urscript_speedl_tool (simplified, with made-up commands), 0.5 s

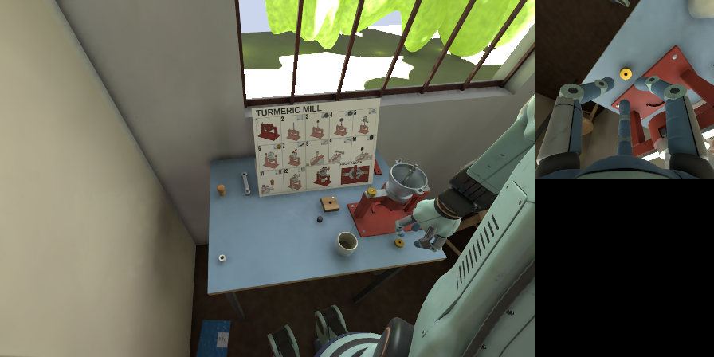R 400 591 290, -2 100 7, -33 -7 94, 35, tips 0 -26 147, 22 13 146, -22 13 147. Base. Camera 676, 0 77 64, 100 0 0

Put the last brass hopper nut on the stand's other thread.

speedl(in_tool([-0.002, 0.005, 0.069, 0.00, 0.00, 0.00]), a=5)
rq_move(193)
set_thumb([0.000, 0.000, 0.000])
set_index([0.000, 0.000, 0.000])
set_middle([0.000, 0.000, 0.000])
set_base([0.000, 0.000, 0.000])
